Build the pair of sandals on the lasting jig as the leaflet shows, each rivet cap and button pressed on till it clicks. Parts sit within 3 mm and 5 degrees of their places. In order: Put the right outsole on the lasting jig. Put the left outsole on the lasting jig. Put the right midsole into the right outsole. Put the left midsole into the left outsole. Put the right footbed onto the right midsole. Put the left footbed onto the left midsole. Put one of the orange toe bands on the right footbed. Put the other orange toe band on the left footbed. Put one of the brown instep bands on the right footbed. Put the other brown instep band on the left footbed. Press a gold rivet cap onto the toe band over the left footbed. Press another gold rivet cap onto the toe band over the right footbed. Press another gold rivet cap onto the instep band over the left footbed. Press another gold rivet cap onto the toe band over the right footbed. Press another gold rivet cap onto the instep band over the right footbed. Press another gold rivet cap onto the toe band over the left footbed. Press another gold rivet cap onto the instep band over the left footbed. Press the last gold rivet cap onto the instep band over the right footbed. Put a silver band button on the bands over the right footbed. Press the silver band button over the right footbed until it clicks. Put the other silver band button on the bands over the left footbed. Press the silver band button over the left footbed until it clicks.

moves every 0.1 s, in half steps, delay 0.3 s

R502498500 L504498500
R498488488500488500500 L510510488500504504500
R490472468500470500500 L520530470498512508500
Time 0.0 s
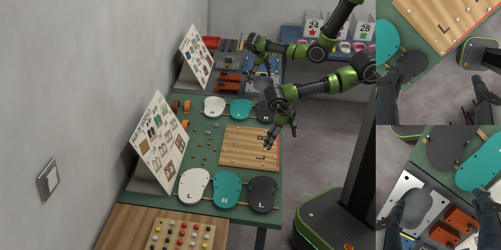C534 R601744737500600500414500449126t500425646i512574647m488574647e659681682 L598733573500600500586500552126t500575645i512426647m488426647e665648569

R481452444500448500500 L537552442496524512500
R473434424500428500500 L551566415496538514500
R467422408500414500500 L563568393496550510500
R463414400500404502500 L568560377496562506500
R461410396500400500500 L572546367496572502500
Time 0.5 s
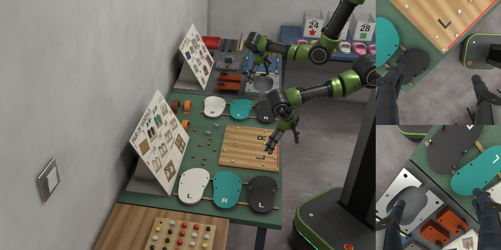C534 R599740732500600500425500434126t500425646i512574647m488574647e661682680 L601738568496600499589504545126t500575645i512426647m488426647e668652568

R459408395500398500500 L576530361494578498500
R457408395500396500500 L586516363494580496500
R459408395498396500500 L598504369494578496500
R461410398498400500500 L612488379494572496500
R465416404498406502500 L623474388494564496500
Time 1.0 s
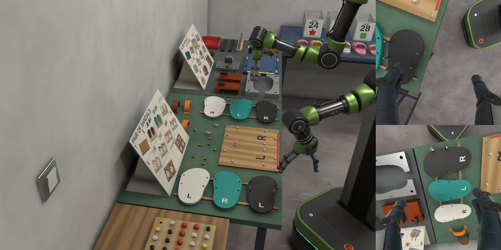C534 R590723712500600500481500402126t500425646i512574647m488574647e668684672 L613749543492600500600508501126t500575645i512426647m488426647e679662561

R469426416500418502500 L629460400494556494500
R475438430500432502500 L631448410496548494500
R483456450500452500500 L631436418496540494500
R490474472498472500500 L631430422496536494500
L631426426496534494500
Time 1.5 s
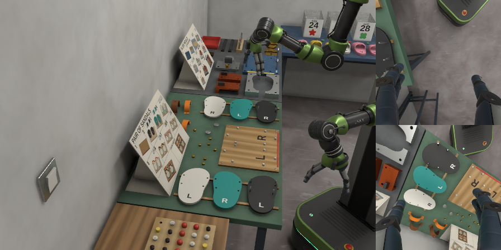C534 R581705692500600500549500413126t500425646i512574647m488574647e669684669 L637744517495600501588505453126t500575645i512426647m488426647e704677559

L631424426498532494500
R502498500 L631422428498532496500
L631422428498530496500
L629424428498530498500
L629424428498530498500
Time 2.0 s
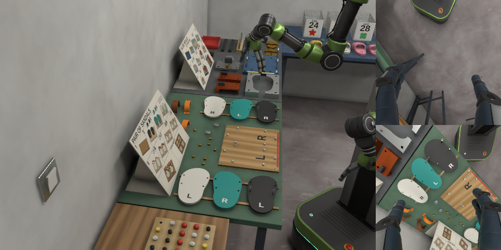C534 R580702689500600500559500419126t500425646i512574647m488574647e668684669 L663730502498600501575502434126t500575645i512426647m488426647e722682562

L629422428498530498500
L629422428498530496500
L625424430498530496500
L619430435498528498500
L605438443498524498500
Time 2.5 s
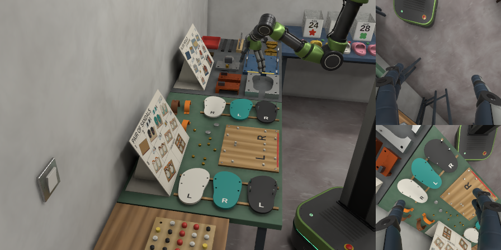C534 R580702688500600500559499419126t500425646i512574647m488574647e668684669 L688715487499600501559501419126t500575645i512426647m488426647e731684564

L587448453498520498500
L562464467498514498500
L536480482
L516490494
hold
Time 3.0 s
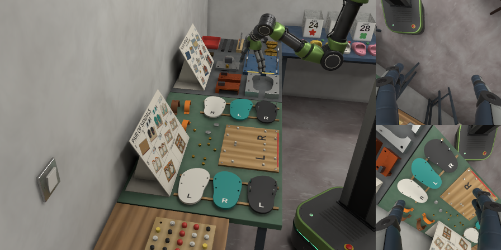C534 R580702688500600500559500419126t500425646i512574647m488574647e668684669 L706704476500600500546500411126t500575645i512426647m488426647e733684562

hold
hold
hold
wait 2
R504498502 L504498502
hold
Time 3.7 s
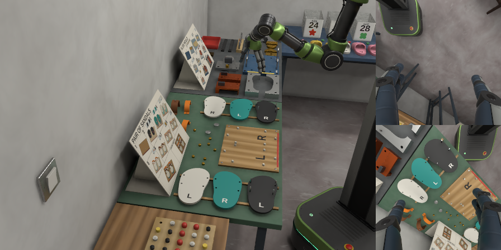C534 R580702688500600500559500419126t500425646i512574647m488574647e668684669 L709702474500600500544500410126t500575645i512426647m488426647e734684561

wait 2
B500500499
B503501493
B508504483
B513506471
L498502496 B517508459
B522510449
B526512441
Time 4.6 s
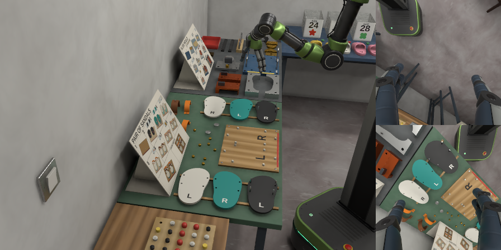C534 R581702691500600500557500418126t500425646i512574647m488574647e668684669 L705702474500600500542500409126t500575645i512426647m488426647e731684560

B529513434
B531513428
B533514424
B534514422
B534514422
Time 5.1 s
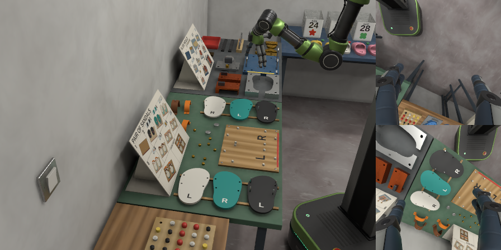C534 R587702708500600500540500408126t500425646i512574647m488574647e668684669 L666702470500600500523500403126t500575645i512426647m488426647e709684550

B533514424
B531513428
B529512433
B525511440
B521510449
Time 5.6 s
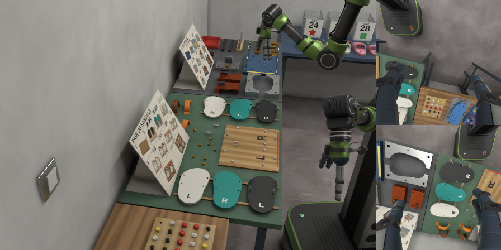C534 R602702730500600500512500401126t500425646i512574647m488574647e669684670 L610702480500600500495500400126t500575645i512426647m488426647e673684544

B517508459
B513506470
B508504481
hold
hold
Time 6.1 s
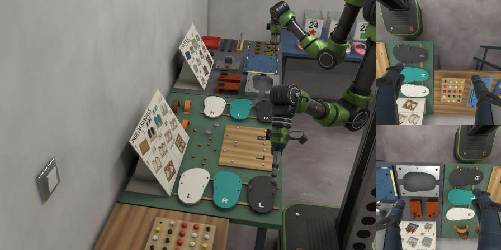C534 R617702743500600500491500400126t500425646i512574647m488574647e670684670 L572702497500600500474500403126t500575645i512426647m488426647e648684546

hold
hold
hold
hold
hold
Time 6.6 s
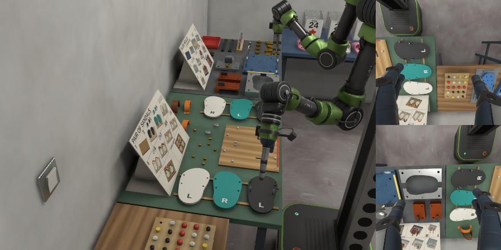C534 R620702745500600500487500401126t500425646i512574647m488574647e670684670 L567702500500600500471500404126t500575645i512426647m488426647e644684547

hold
hold
hold
E510500
E536502
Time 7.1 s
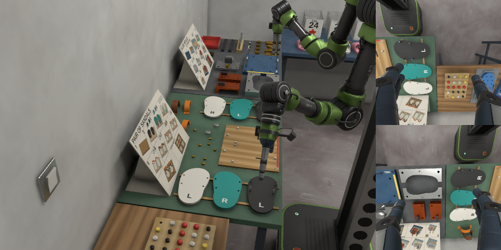C534 R619702745500600500487500401126t500425646i512574647m488574647e670684670 L566702500500600500471500404126t500575645i512426647m488426647e644684547

E568503
E595504
E605504
E594504
E564503
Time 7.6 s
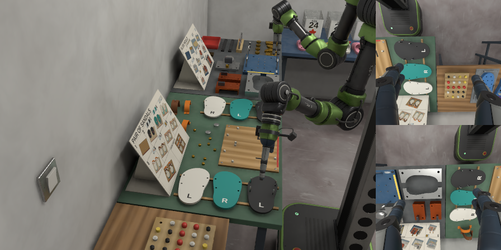C534 R620702745500600500487500401126t500425646i512574647m488574647e670684670 L566702500500600500471500404126t500575645i512426647m488426647e644684547

hold
hold
hold
hold
hold
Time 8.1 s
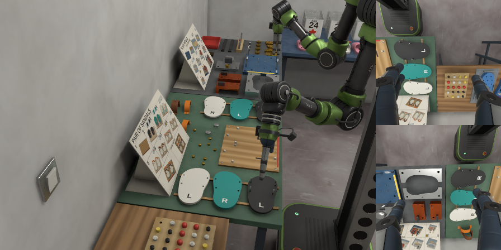C534 R620702745500600500487500401126t500425646i512574647m488574647e670684670 L567702500500600500471500404126t500575645i512426647m488426647e644684547

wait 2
B500505500
B500516501
B499530502
B498542502
B498551502
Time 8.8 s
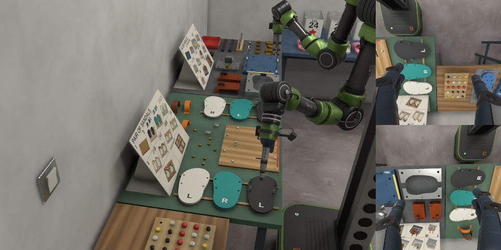C534 R619703744500600499487499401126t500425646i512574647m488574647e670684670 L566702500500600499471499404126t500575645i512426647m488426647e644684546

B499556503
B499559503
B498557503
B498552503
B499544502
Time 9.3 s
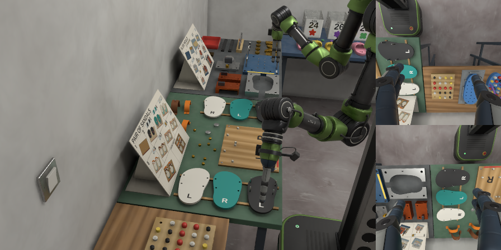C534 R613702717500600500488500401126t500425646i512574647m488574647e666684647 L563703472500600500472500404126t500575645i512426647m488426647e640684523

B499534502
B499521501
hold
hold
R504508509498502500500t500501500i500499500m500499500 B500500500
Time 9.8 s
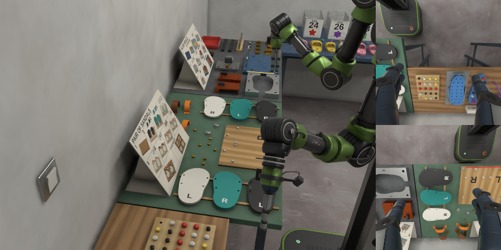C534 R608702692500600500489500401126t500425646i512574647m488574647e660684621 L559703447500600500472500404126t500575645i512426647m488426647e636684497

R503526506500518500500t500502501i500498501m500498501
R504548497500538500500t500511504i500492503m500492503
R504578497502560500500t500503501i500498501m500498501
R505602503502576500500t500511503i500492502m500492502
R504622509500588500500t500518503i500486503m500486503
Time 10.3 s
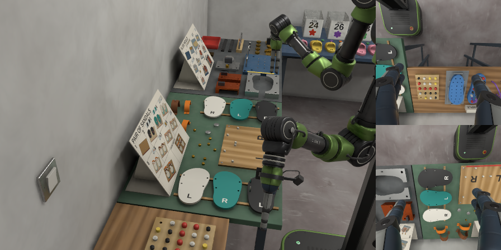C534 R608706694500600499481499402126t500428647i512572648m488572648e660684619 L559702448500600499472499404126t500575645i512426647m488426647e636684495

R505632515500596500500t500524504i500482504m500482504
R507638515500600500500t500493497i500505498m500505498
R507638515502602500500t500496498i500502498m500502498
R508636511502602500500t500480494i500514495m500514495
R506630511502598500500i500508497m500508497
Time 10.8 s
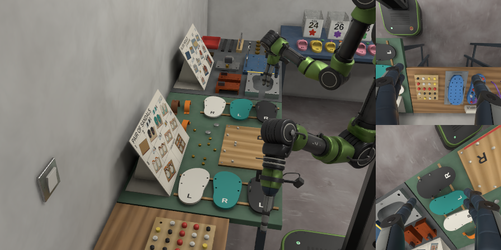C534 R608726694499600499435499424089t500449651i512556651m488556651e658683620 L559702447500600500472500404126t500575645i512426647m488426647e636684495

R508620509502590500500
R506604509500580500500t500496499
R505584507500564500500
R505562505500548500500
R505538503500530500500
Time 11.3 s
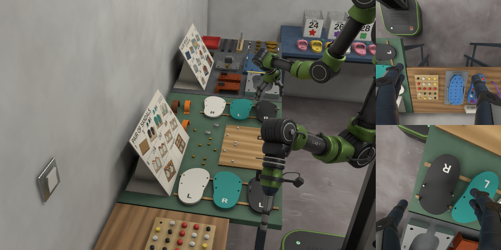C534 R609753697499600500402499481122t500430645i512569647m488569647e650680630 L559702447500600500472500404126t500575645i512426647m488426647e636684495

R504518499
hold
hold
hold
R502498500
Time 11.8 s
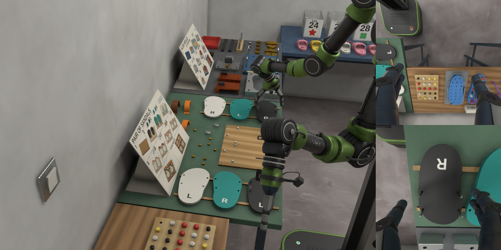C534 R610763698499600500400499508123t500429646i512570647m488570647e645677638 L559702447500600500472500404126t500575645i512426647m488426647e636684495

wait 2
R496524489500498498500
R492548477500496498500
R492562477
R495560485
R499542494
hold
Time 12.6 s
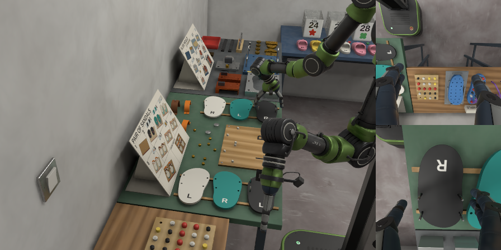C534 R609767696500600500400500507123t500429646i512570647m488570647e644676638 L559702447500600500472500404126t500575645i512426647m488426647e636684495

hold
hold
hold
hold
hold
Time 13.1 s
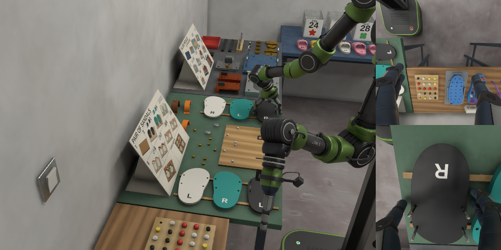C534 R608775695500600500400500506123t500429646i512570647m488570647e640674641 L559702447500600500472500404126t500575645i512426647m488426647e636684495

Rt500505500i500496500m500496500
hold
Ri500496500m500496500
Rt500504500i500496500m500496500
Rt500504500i500496500m500496500
Rt500504500
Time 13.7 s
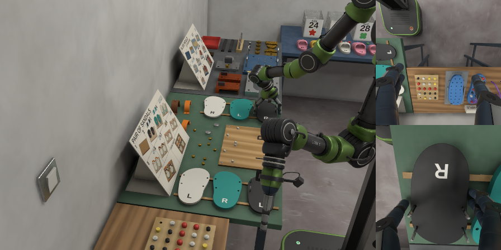C534 R608775695500600500400500506111t500435646i512564647m488564647e640674641 L559702447500600500472500404126t500575645i512426647m488426647e636684495

Rt500504500i500497500m500496500
Rt500499500i500496500m500501500
Rt500499500i500500499
Rt500510501i500495501m500494501
Rt500522502i500488502m500485502
Rt500529501i500479502m500478502
Rt500526501
Rt500526500i500477501m500477501
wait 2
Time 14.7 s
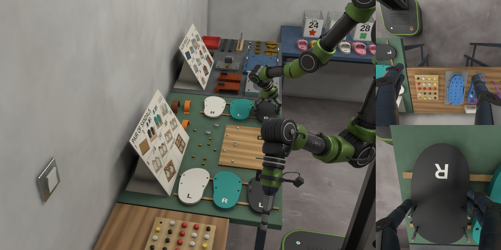C534 R608775695500600500400500506103t500441646i512561647m488562647e640674641 L559702447500600500472500404126t500575645i512426647m488426647e636684495

hold
R502480498 L509514525500510500500
R501460494502496500500 L518530554500520500500
R491444475502480500500 L526548589500532500500
R483438450500460502500 L534560610500538500500
R469448420500434502500 L537568627502544502500
R459460396500414500500 L539574635502548502500
R452474381500402500500 L540576641502550502500
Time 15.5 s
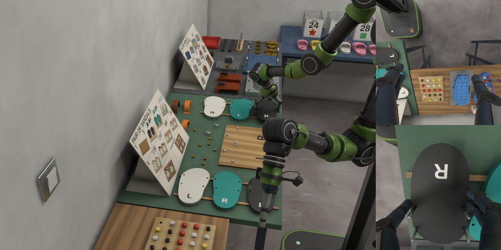C534 R608770694500600500400500504103t500440645i512560647m488561647e643676637 L561706454500600499464500407126t500575645i512426647m488426647e642685498

R449482375500396500500 L540578641502552500500
R449488373500394500500 L540578643502552500500
R449492373500394502500 L542578643502552500500
R451496375500396502500 L542578645504552499500
R451500377500398502500 L542578643504552501500
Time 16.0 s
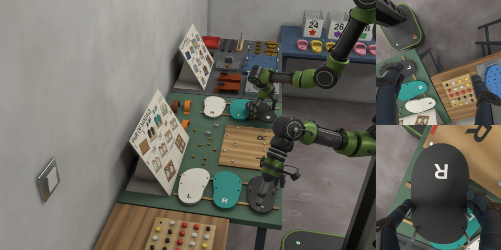C534 R598762672500600500417500444103t500440645i512560647m488561647e655683617 L569722483500600499434499425126t500575645i512426647m488426647e667683500

R455512388500406500500 L540578643504550501500
R461526406498420500500 L540578641502550502500
R472538436498446502500 L536572632502546500500
R485544462498468502500 L533564616502542500500
R495536483 L527550595504534499500
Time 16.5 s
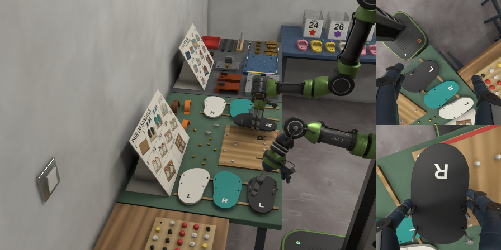C534 R587763648500600501473501404103t500440645i512560647m488561647e663685610 L577738512500600499412500453126t500575645i512426647m488426647e674681490

L521538573504526499500
L512522547
L508512523502508500500
hold
hold
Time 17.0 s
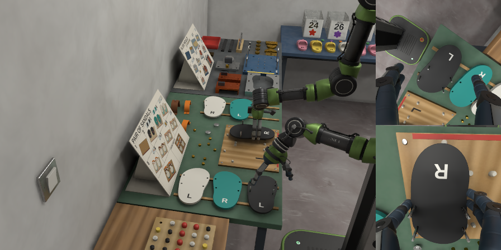C534 R584769642500600500492500400103t500440645i512560647m488561647e663685610 L583749532500600500403500476126t500575645i512426647m488426647e668681485

hold
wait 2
R502500498
R499502496
R499504492500500498500
R497504492
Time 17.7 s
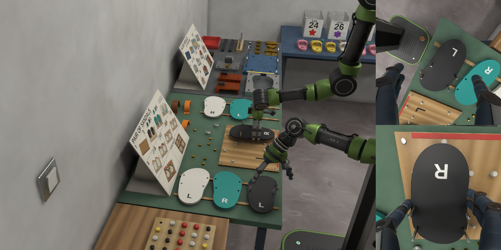C534 R584770642499600500492500400103t500440645i512560647m488561647e663685610 L584750534500600500402500478126t500575645i512426647m488426647e668681485

R499506492
R499508494
R502510498
R502512500 L502498500
R502512500
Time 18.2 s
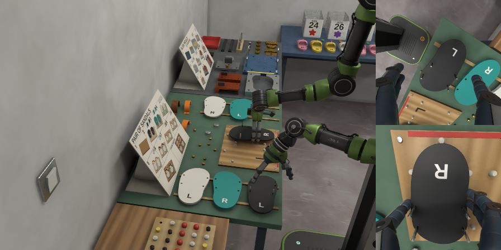C534 R584771641500600500492500400103t500440645i512560647m488561647e662684610 L584750534500600500402500478126t500575645i512426647m488426647e668681485

R502512500
hold
R502504500
hold
hold
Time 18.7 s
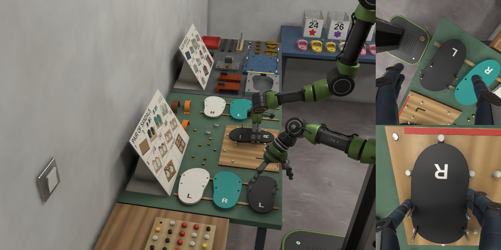C534 R584774641500600500492500400103t500440645i512560647m488561647e661684610 L584750534500600500402500478126t500575645i512426647m488426647e668681485

R502502500t500520502i500484502m500483502 L495510507500516500500t500498500i500501500m500501500
Rt500507501i500495501m500494501 L488522514500534500500t500495502i500504502m500504502
R502500500502498500500t500499500i500501500m500501500 L480536522500552502500t500498500i500502500m500502500
Rt500498500i500502500m500502500 L477544529500564502500t500495502i500504502m500504502
R502500498t500497500i500503500m500503500 L475546529500566502500t500491503i500507502m500507502
R502498498t500496500i500504500m500504500 L478544526500564502500t500499500i500500499m500500499
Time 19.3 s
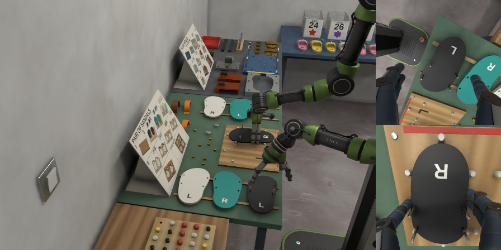C534 R584774641500600499492499400105t500439645i512561647m488562647e660684610 L582753536501600500400501493126t500572646i512428647m488428647e667682486

R502484498t500489500i500507501m500511500 L484538521500552502500t500497500i500502500m500502500
R502466500t500491500i500509500m500512499 L489532516500540502500t500495501i500504501m500504501
R504444499m500505500 L494520509502526502500t500505498i500497499m500497499
R511430496500496500500m500499500
R534418484500484500500
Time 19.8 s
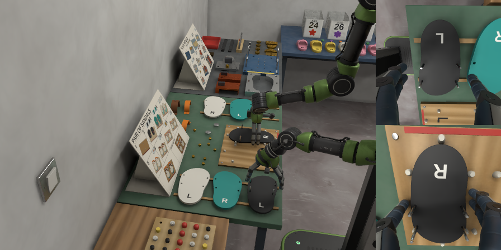C534 R584773641501600500493500400121t500430645i512568647m488571647e661684610 L578761540500600499405500530119t500567647i512432648m488432648e665683489

R560412471500468500500i500499500m500498500
R587410454500452500500i500499500
R607414440500440500500
R620418432500432500500
R623424429500430500500
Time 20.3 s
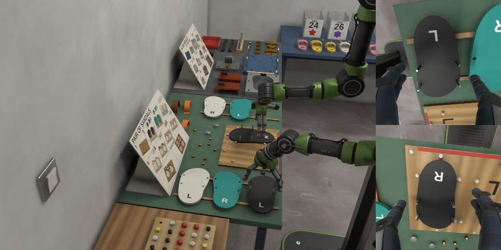C534 R589758638500600500503500400126t500427645i512572647m488572647e671685608 L577763541500600500408500538126t500572646i512429647m488429647e664683490

R614430433500434500500
R601438441500440500500
R581452453500452500500
R563464464498462500500
R538478477
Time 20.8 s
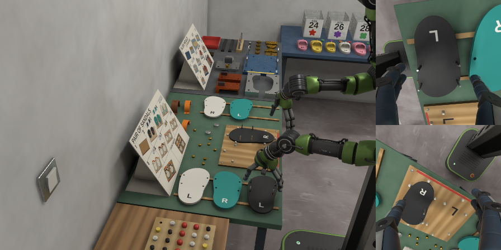C534 R611743624500600501545501411126t500427645i512571647m488572647e702679608 L578763541500600501408499538126t500573646i512429647m488429647e664683490

R520488486498488500500
hold
hold
hold
hold
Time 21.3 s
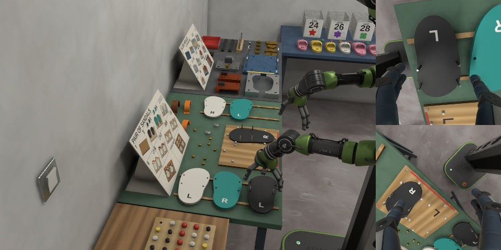C534 R621737618500600501563501422126t500427645i512571647m488572647e717672614 L578762541500600500407499538126t500573646i512429647m488429647e664683490

hold
L502528500498500500500
L502556500498500498500
L502570500
R500500500 L500566500
L502544500
L500524500
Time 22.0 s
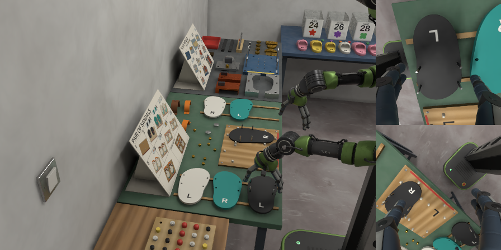C534 R621737618500600500563501422126t500427645i512571647m488572647e717672614 L578766541500600500408500538126t500573646i512429647m488429647e663683491

hold
L502502500
hold
hold
hold
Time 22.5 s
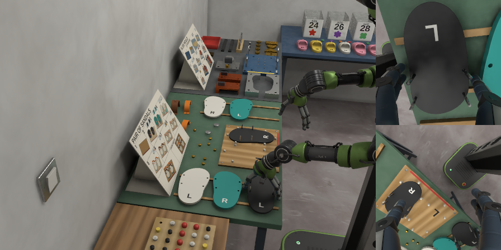C534 R621737618500600500563500422126t500427645i512571647m488572647e717672614 L578775541500600499408501538126t500573646i512429647m488429647e660684493

Lt500496500i500503500m500503500
Lt500495500i500504500m500504500
hold
Lt500496500i500504500m500504500
Lt500495500i500504500m500504500
hold
Lt500501500i500499500m500503500
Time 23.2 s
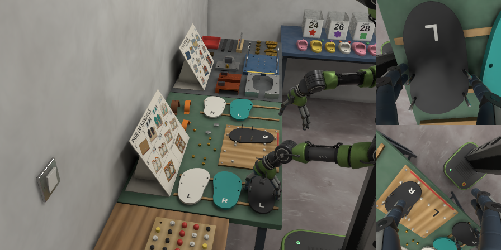C534 R621737618500600500563500422126t500427645i512571647m488572647e717672614 L578775541500600499408501538118t500568646i512433647m488433647e660684492

Lt500495502i500503501m500503501
Lt500484503i500512502m500511502
Lt500473503i500520503m500518503
Lt500472502i500521503m500521503
Li500521502
Lt500474501i500522502m500522502
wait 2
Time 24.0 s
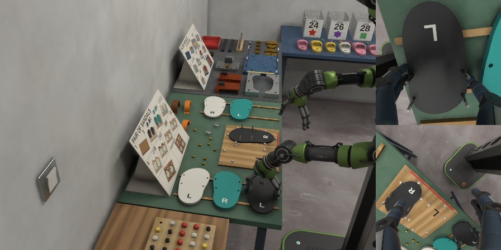C534 R621737618500600500563500422126t500427645i512571647m488572647e717672614 L578775541500600499407501538109t500562646i512436647m488436647e660684492

hold
L500480500
L500460502
L497434517500488502500
L497418537500472500500
L492408567500450500500
L488402594500430500500
L486402614500416502500
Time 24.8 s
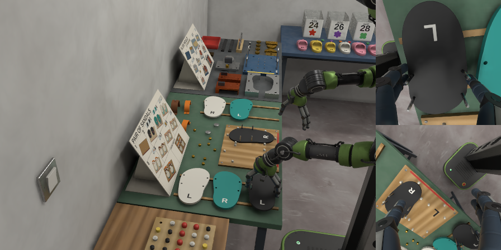C534 R621737618500600500563500422126t500427645i512571647m488572647e717672614 L578770542500600499407500537109t500562646i512436647m488436647e661683492

L484404625500406502500
L485406629500404502500
L485408629500404502500
L489416618500412500500
L490424603500422500500
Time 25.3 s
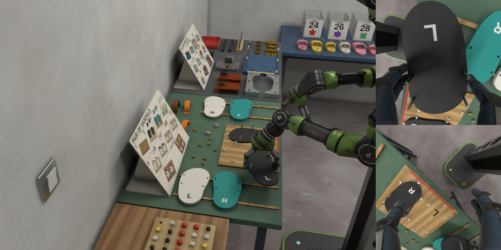C534 R621737618500600500563501422126t500427645i512571647m488572647e717672614 L576752559500600500400500493109t500562646i512436647m488436647e651685497

L493440583500438498500
L495454562498454498500
L497470537498470498500
hold
hold
